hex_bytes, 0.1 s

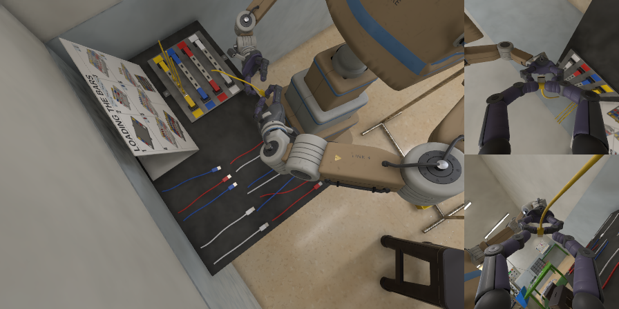R 78 660 380, 11 -43 -90, -46 78 -43, 36, tips 0 -27 146, 0 26 147. L 95 645 341, -5 47 88, -46 78 -44, 7, tips 0 12 130, 0 -12 131. Base. Camera 860, 0 97 25, 100 0 0

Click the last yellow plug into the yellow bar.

7FE7FF82B800800800B668008008008008008008027FD811800800800FFF800800800800800800800800800
